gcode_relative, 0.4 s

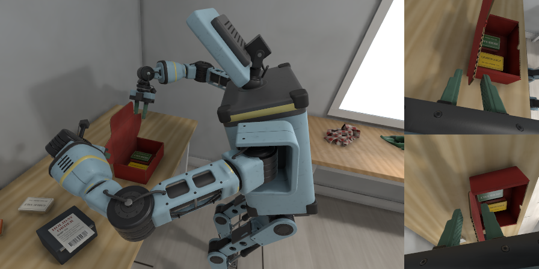R 590 -158 178, 0 41 -91, -100 1 0, 31. L 594 162 172, 0 -71 -71, -100 1 -1, 31. Base. Camera 159 728 716, 10 -84 -54, -98 -19 11

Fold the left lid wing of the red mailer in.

T1 G91 G1 X-0.1 Y1.6 Z-4.0
T2 G91 G1 X-0.1 Y-3.7 Z-3.5
